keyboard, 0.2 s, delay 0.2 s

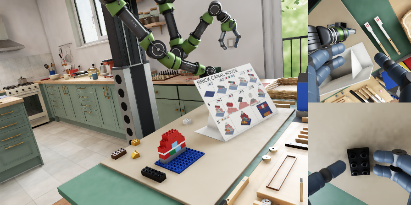R 356 446 1334, 0 100 0, -100 0 -5, 37, tips 0 -28 129, 12 27 130, -12 26 130. L 444 91 1369, 0 100 0, 100 0 5, 46, tips 0 32 146, 12 -30 146, -12 -31 147. Base. Camera 467, -4 25 97, 99 17 0

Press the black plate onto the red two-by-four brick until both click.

R> x1
